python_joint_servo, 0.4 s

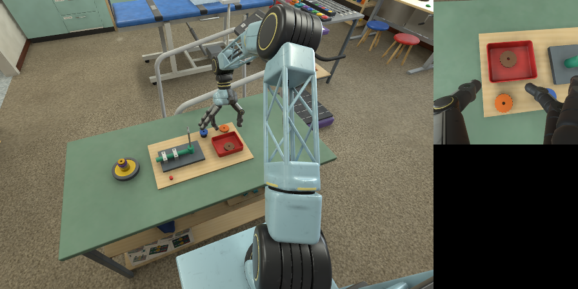R joints 25 51 22 84 -16 75 -82, 698 -125 886, -44 8 -89, 12 99 2, 92, tips 0 -64 176, 30 125 157, 0 51 178, -30 124 157. Torso joints 482. Base. Head -20 50. Camera 13 177 1629, 60 -22 -77, -34 -94 0
arm.servo_j([0.429, 0.894, 0.378, 1.458, -0.276, 1.317, -1.429])
arm.gripper.move(0.092)
arm.move_thumb(0.000, -0.064, 0.176)
arm.move_index(0.030, 0.125, 0.157)
arm.move_middle(0.000, 0.051, 0.178)
arm.move_ring(-0.030, 0.124, 0.157)
torso.move(0.482)
base.move(0.000, 0.000, 0.000)
head.move(-0.349, 0.874)

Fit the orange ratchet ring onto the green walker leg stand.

arm.servo_j([0.439, 0.943, 0.342, 1.362, -0.151, 1.326, -1.230])
arm.gripper.move(0.067)
arm.move_thumb(0.000, -0.050, 0.176)
arm.move_middle(0.000, 0.039, 0.167)
arm.move_ring(-0.030, 0.124, 0.158)
head.move(-0.348, 0.874)
